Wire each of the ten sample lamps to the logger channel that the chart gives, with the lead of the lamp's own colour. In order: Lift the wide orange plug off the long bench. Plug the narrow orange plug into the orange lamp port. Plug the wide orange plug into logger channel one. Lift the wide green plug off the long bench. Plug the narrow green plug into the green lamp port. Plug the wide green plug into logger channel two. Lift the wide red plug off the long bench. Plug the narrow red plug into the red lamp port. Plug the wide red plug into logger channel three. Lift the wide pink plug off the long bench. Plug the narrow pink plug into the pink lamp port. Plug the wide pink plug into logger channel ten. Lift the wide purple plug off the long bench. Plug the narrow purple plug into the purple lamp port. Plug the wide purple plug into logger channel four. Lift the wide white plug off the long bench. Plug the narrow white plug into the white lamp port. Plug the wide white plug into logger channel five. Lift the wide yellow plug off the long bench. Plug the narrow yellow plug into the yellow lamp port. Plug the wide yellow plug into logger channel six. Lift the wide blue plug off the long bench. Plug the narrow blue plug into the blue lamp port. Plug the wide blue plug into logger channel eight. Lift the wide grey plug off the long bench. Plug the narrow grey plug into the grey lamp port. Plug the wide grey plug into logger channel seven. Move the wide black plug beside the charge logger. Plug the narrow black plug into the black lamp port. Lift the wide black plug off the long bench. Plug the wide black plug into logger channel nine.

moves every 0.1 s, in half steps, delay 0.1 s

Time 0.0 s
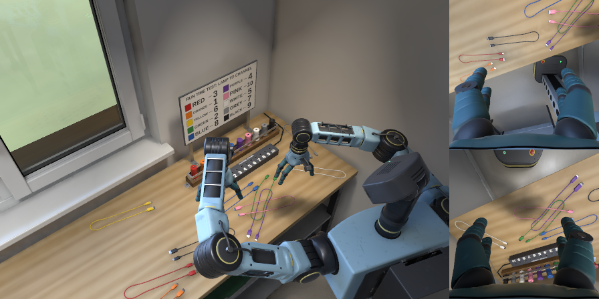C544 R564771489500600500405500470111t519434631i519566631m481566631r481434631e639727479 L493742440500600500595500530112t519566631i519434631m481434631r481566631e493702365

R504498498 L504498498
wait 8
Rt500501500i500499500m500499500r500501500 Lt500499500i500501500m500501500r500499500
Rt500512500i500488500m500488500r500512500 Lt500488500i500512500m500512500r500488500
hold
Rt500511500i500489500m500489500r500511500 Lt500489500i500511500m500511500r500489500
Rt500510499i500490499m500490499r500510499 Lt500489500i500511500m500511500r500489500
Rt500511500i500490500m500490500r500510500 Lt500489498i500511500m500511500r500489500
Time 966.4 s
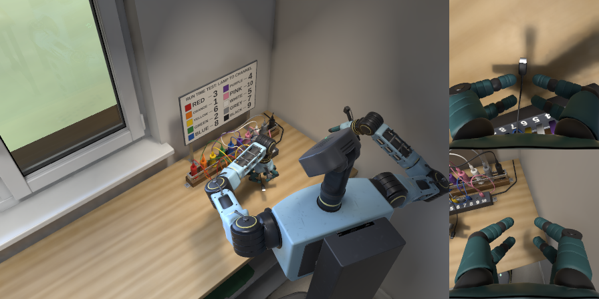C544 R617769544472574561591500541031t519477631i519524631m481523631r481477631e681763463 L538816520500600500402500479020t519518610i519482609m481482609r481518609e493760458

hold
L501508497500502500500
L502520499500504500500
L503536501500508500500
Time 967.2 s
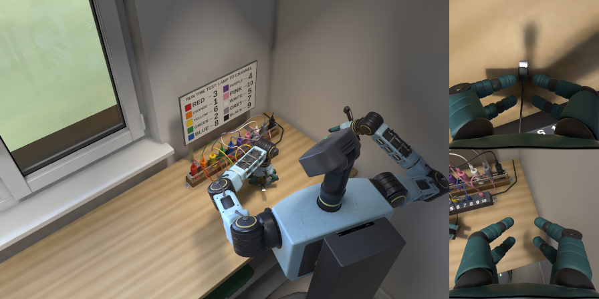C544 R617769544472574561591500541031t519477631i519524631m481523631r481477631e681763463 L539823521500600499401500483020t519518610i519482609m481482609r481518609e495762458

L499530498
L499522498
L499514498
L499508498502500499500
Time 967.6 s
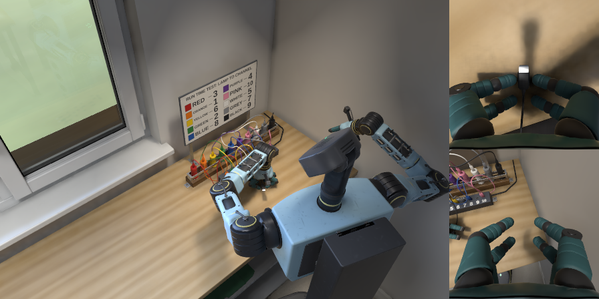C544 R617769544472574561591500541031t519477631i519524631m481523631r481477631e681763463 L539827521500600499401500484020t519518609i519482609m481482609r481518609e497764457

hold
Lt500495500i500505500m500505500r500495500
hold
hold
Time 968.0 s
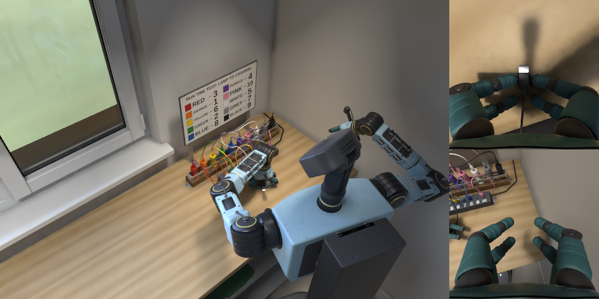C544 R617769544472574561591500541031t519477631i519524631m481523631r481477631e681763464 L539828521500600500401500484016t519516609i519484609m481484609r481516609e497764457

Lt500501501i500499501m500504501r500496501
Lm500504501r500496501
Lm500504501r500496501
Lm500504501r500496501
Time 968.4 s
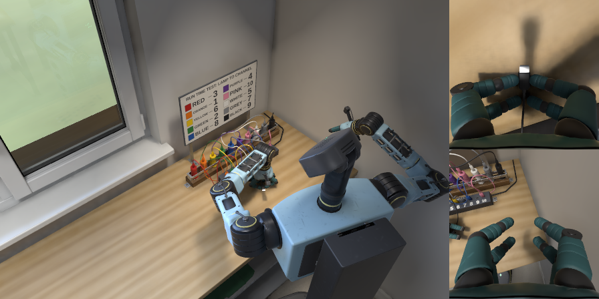C544 R617769544472574561591500541031t519477631i519524631m481523631r481477631e681763464 L539828521500600500401500484013t519514608i519485608m481489608r481511609e497764457

Lm500504501r500496501
Lm500504501r500496501
Lm500505501r500495501
L498508496t500499500i500501500m500501499r500499499
Lt500497499i500504498m500504497r500496497
L498508496t500497498i500505497
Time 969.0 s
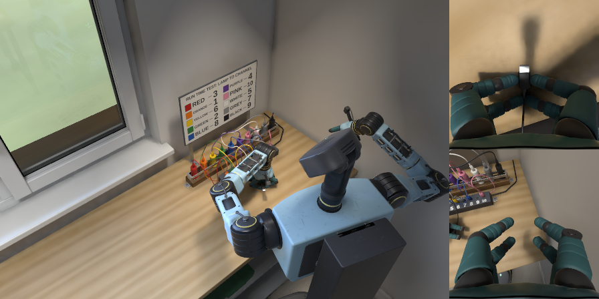C544 R617769544472574561591500541031t519477631i519524631m481523631r481477631e681763464 L539827521500600501401500484015t519515609i519485609m481492610r481508610e497764457

L498502496i500504498
L498492496
L498478496
L498464496
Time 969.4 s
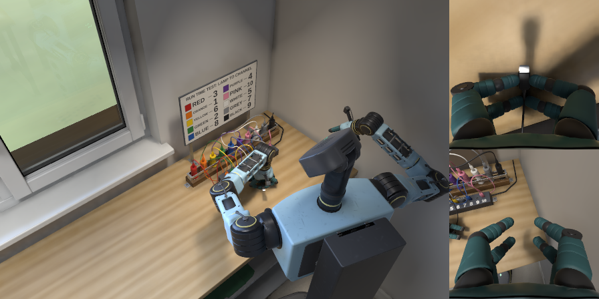C544 R617769544472574561591500541031t519477631i519524631m481523631r481477631e681763464 L539828521500600500401500484011t519514608i519486608m481492608r481508608e497764457

L500460496
L498468496
L499480498
hold
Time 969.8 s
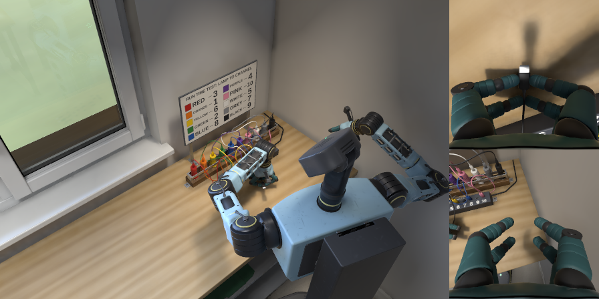C544 R617769544472574561591500541031t519477631i519524631m481523631r481477631e681763463 L539823521500600500401500484011t519514608i519486608m481492609r481508609e495762457

hold
hold
L498486496t500498499i500504498m500505497r500495497
L498472496t500497498i500505497m500506496r500494496
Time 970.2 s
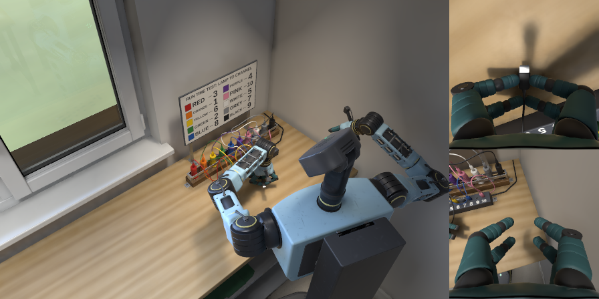C544 R617769544472574561591500541031t519477631i519524631m481523631r481477631e681763463 L539822521500600500401500484011t519514608i519486608m481492609r481508609e496762458

L498444496e491476509
L501420497i500505497e488462512
L501400497m500506496e489456514
L501392497499500498500
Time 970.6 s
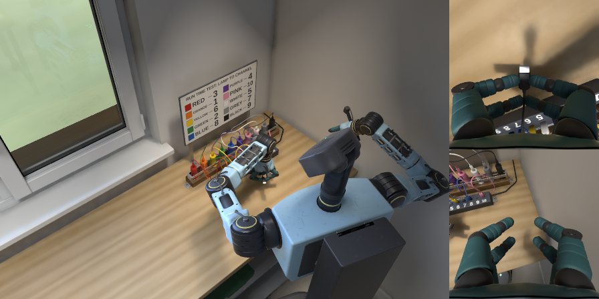C544 R617769544472574561591500541031t519477631i519524631m481523631r481477631e681763463 L539813521500600500401500484011t519513608i519487608m481492609r481508609e494759458

L509396500498500486500
L520404504499502470500
L536418510498502450500
L549430514499502432500
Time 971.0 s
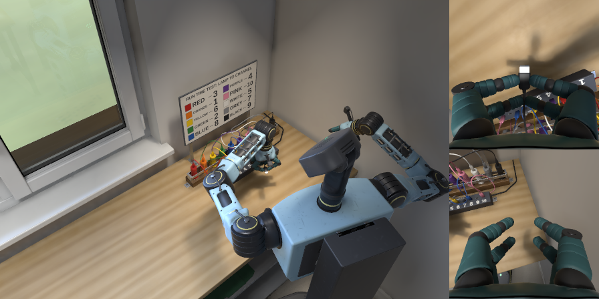C544 R617769544472574561591500541031t519477631i519524631m481523631r481477631e681763464 L541797522509600500402509484011t519513608i519487608m481492609r481508609e492753460

L557438517497502419500
L560442518498502412500
L560442520497502410500
L560442520499502410500
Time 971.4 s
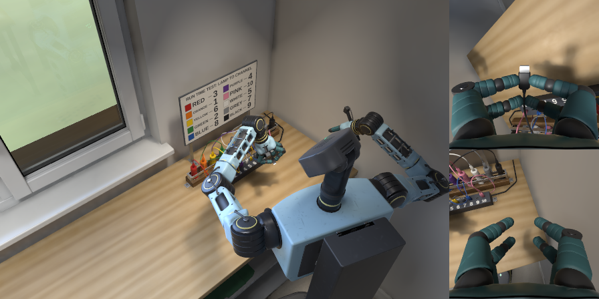C544 R617769544472574561591500541031t519477631i519524631m481523631r481477631e681763464 L551787524548588497413547485011t519513608i519487608m481492609r481508609e491756459

L560442520499502410500
L560444520499502410500
L560444520499500410500
L558444519499500410500
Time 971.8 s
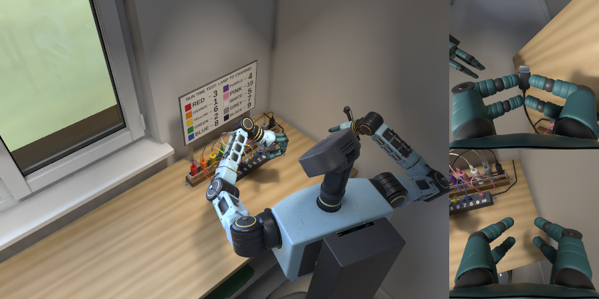C544 R617769544472574561591500541031t519477631i519524631m481523631r481477631e681763464 L561777528583555495444582485011t519513608i519487608m481492609r481508609e495761458

L558444519497500410500
L552448517497500415500
L544458513498500430500
L533470509498500450500
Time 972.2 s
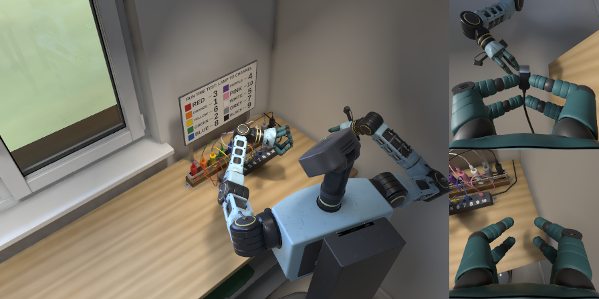C544 R617769544472574561591500541031t519477631i519524631m481523631r481477631e681763464 L570767531599512493487598483011t519513608i519487608m481492609r481508608e504765458

L519482502499500470500
hold
hold
hold
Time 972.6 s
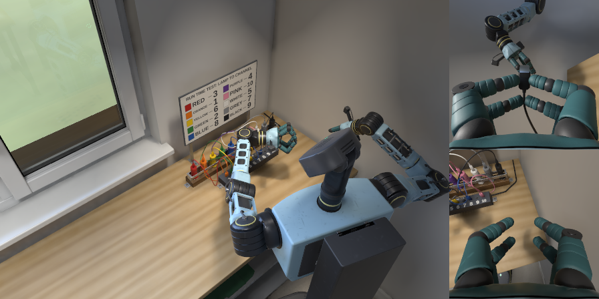C544 R617769544472574561591500541031t519477631i519524631m481523631r481477631e681763464 L574764532600494493504598482011t519513608i519487608m481492609r481508608e510764459

hold
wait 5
B500500504
B500500516
B500500533
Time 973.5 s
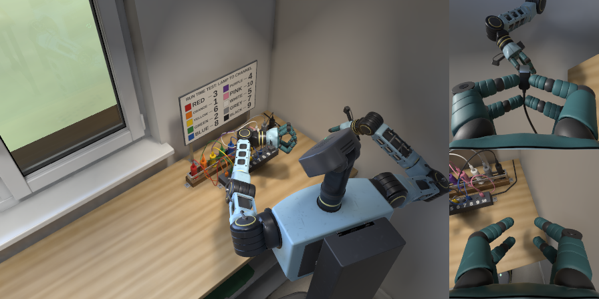C544 R616769544472574561591500541031t519477631i519524631m481523631r481477631e681763464 L573764532600494493505598482011t519513608i519487608m481492609r481508608e510764459

B500499550
B501499562
B501499569
L500498496 B501500570
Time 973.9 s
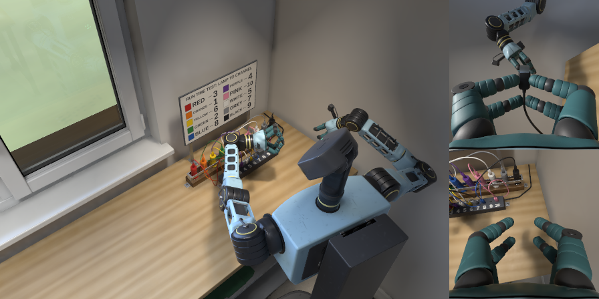C544 R598769548465574557585500553031t519477631i519524631m481523631r481477631e672763477 L557764531600494506507598483011t519513608i519487608m481492609r481508608e504764451

B500500565
B500500555
B500499541
B501499523
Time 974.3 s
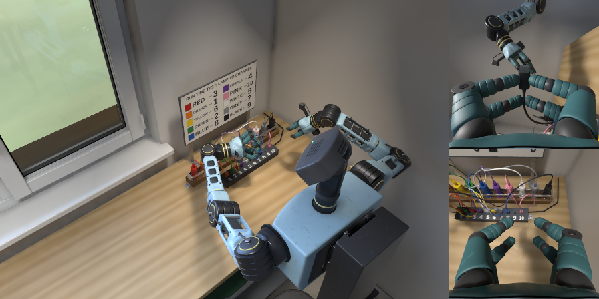C544 R570769550455575549574500567031t519477631i519524631m481523631r481477631e657763494 L533764526597494524510598485011t519513608i519487608m481492609r481508608e496764437

hold
hold
hold
hold
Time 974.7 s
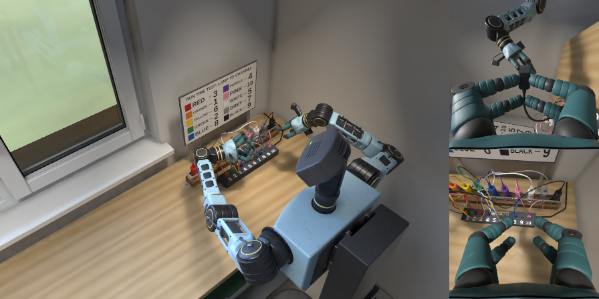C544 R564769551453575547571500570031t519477631i519524631m481523631r481477631e653763497 L528764524596494528510598485011t519513608i519487608m481492609r481508608e494764434

hold
hold
hold
R498498496492500502500
R493496494479498503500
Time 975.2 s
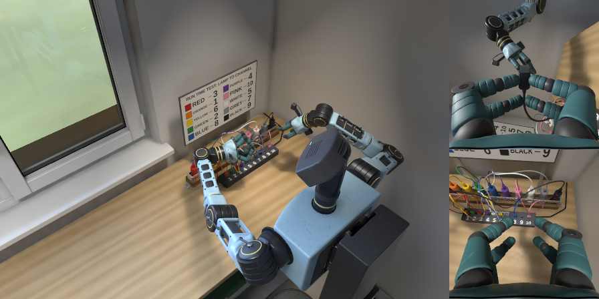C544 R564769550453574547571500570031t519477631i519524631m481523631r481477631e653763497 L528764524596494528511598485011t519513608i519487608m481492609r481508608e494764434

R486494493461494507500
R481492493443492509500
R478492491429490514500
R475492490423488519500
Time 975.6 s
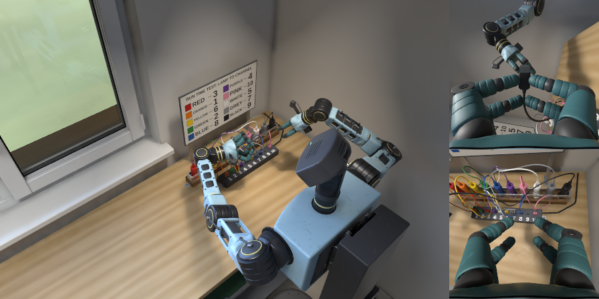C544 R563769550450580533570514570031t519477631i519524631m481523631r481477631e651760501 L528764524596494528511598485011t519513608i519487608m481492609r481508608e494764434

R473492486418486523500
R471494485420484527500
R470494483421484529500
R469498481422484532500
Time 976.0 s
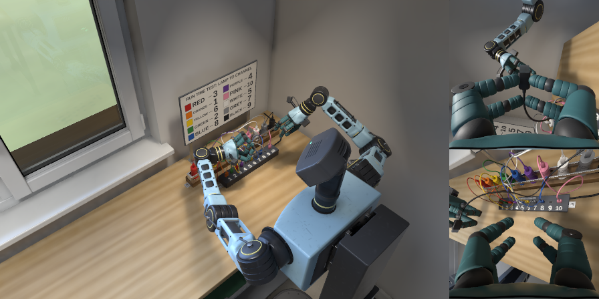C544 R559768548440580494561551561031t519477631i519524631m481523631r481477631e642761506 L528764524596494528511598485011t519513608i519487608m481492609r481508608e494764434

R469498481423486534500
R468500480425486538500
R469500477426488540500
R467500473429490542500
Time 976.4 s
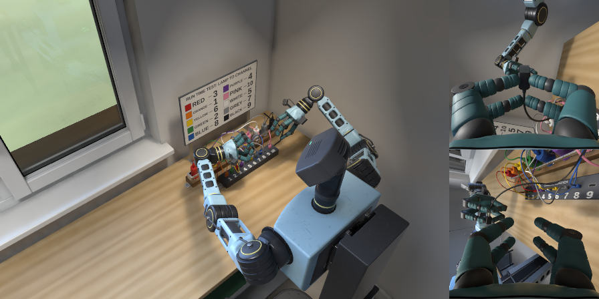C544 R553768545429557459545582537031t519477631i519524631m481523631r481477631e632767509 L528764524596494528511598485011t519513608i519487608m481492609r481508608e494764434

R467500473430492544500
R465500472435494544500
R459500470445496539500
R453498471457498531500
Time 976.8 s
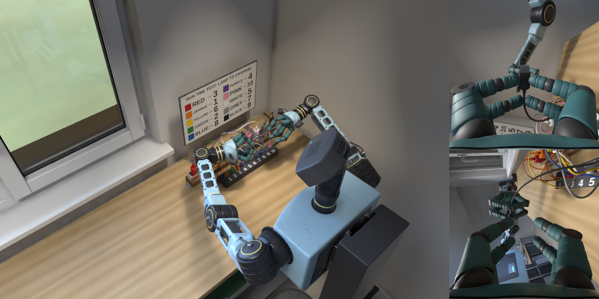C544 R548767541422520440522598504031t519477631i519524631m481523631r481477631e624774506 L528764524596494528510598485011t519513608i519487608m481492609r481508608e494764434

R446498470474500519500
R440496471
R437496470
R439496474
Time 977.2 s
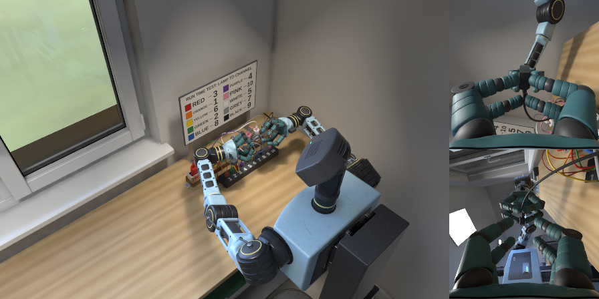C544 R540766536422497438508599485031t519477631i519524631m481523631r481477631e618780503 L528764524596494528511598485011t519513608i519487608m481492609r481508608e494764434

R449496477 L502498495499500503500
R464496484 L504498494
hold
R492498493
